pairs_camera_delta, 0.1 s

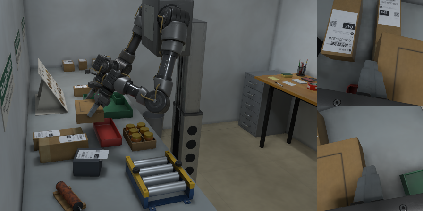R -395 -35 1752, -59 79 17, -26 -39 88, 0. L -335 43 1551, -58 81 11, -27 -31 91, 0. Base. Camera 1570, 4 -94 -35

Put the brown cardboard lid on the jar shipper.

R: position x=+2 y=-1 z=-2 rotation rx=-0.3 ry=-0.2 rz=-0.1 | L: position x=+1 y=-2 z=+2 rotation rx=+0.2 ry=+0.2 rz=+0.3 | base forward=-4 left=+0 turn_left=+0.0
